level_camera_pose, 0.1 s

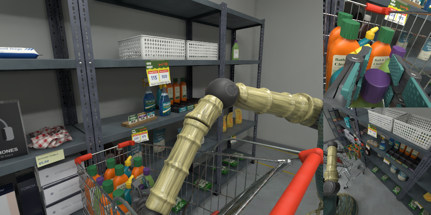R -107 454 655, -25 13 96, 97 0 26, 28. Base. Camera 709, -1 21 98, 100 4 0
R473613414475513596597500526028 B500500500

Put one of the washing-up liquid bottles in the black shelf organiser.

R473612414475514596597500526000
